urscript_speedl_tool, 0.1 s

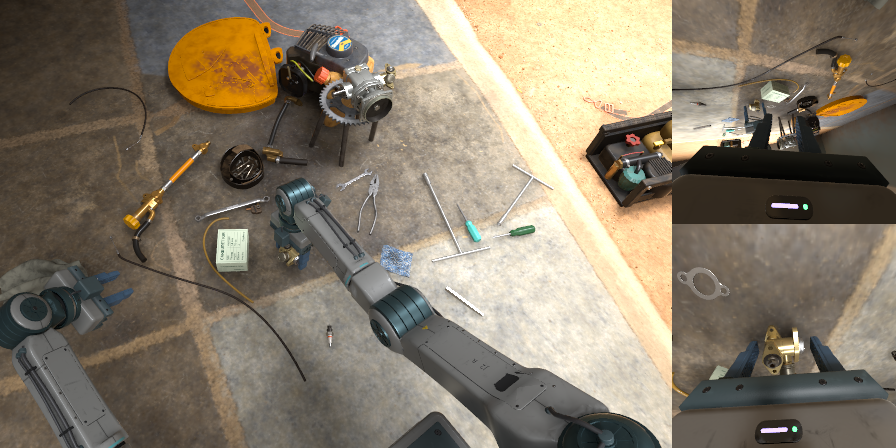R -44 1139 621, -5 99 -13, 69 -6 -73, 74. L -362 938 432, 38 68 62, -67 -26 70, 33. Camera 1167, 5 85 53, 100 -6 0

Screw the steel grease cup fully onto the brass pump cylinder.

speedl(in_tool([-0.001, -0.002, -0.012, 0.00, 0.00, 0.00]), a=5) # right
rq_move(78) # right
speedl(in_tool([0.000, 0.000, 0.000, 0.00, 0.00, 0.00]), a=5) # left
rq_move(178) # left
